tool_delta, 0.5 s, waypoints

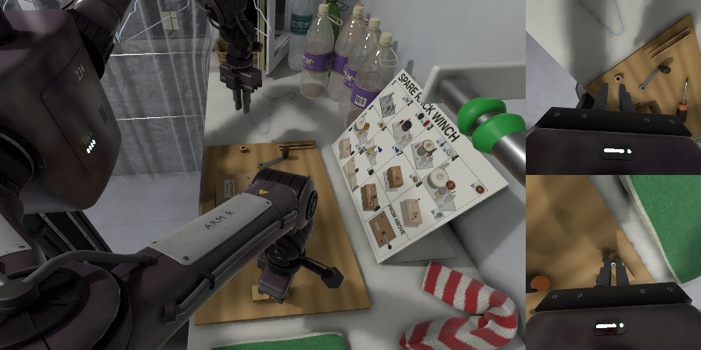R 37 584 242, 0 100 0, -43 0 -90, 8. L -59 471 728, 0 100 0, 82 0 -58, 19. Base. Camera 626, 0 72 69, 100 0 0

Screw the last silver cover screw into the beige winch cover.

R493493439500500489492 L500500500 B500500500
